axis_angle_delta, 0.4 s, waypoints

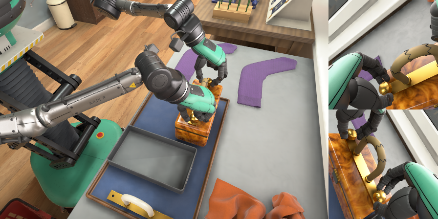R 636 -16 847, -1 0 -100, 85 53 0, 21, tips 15 29 124, 24 66 125, 6 65 125, -10 43 56, -22 42 51. L 651 136 845, 0 1 -100, -100 -1 0, 22, tips 15 -28 124, 24 -63 124, 7 -66 126, -10 -42 56, -22 -42 51. Camera 662 -340 1270, -20 60 -78, 96 29 -3

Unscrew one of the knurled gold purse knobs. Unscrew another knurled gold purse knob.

right position: 0.1 0.0 0.0; rotation: -0.01 0.00 -1.00 49.3; gripper: 3.0; thumb: 0.0 -0.4 0.0; index: 0.0 0.2 0.0; middle: 0.0 0.4 0.0; ring: 0.0 -0.4 0.5; little: 0.1 -0.3 0.7
left position: 0.1 0.1 0.1; rotation: 0.00 0.00 -1.00 48.8; gripper: 3.0; thumb: 0.0 0.2 0.0; index: 0.0 -0.5 0.1; middle: -0.1 -0.3 0.0; ring: 0.0 0.1 0.6; little: 0.1 0.2 0.7
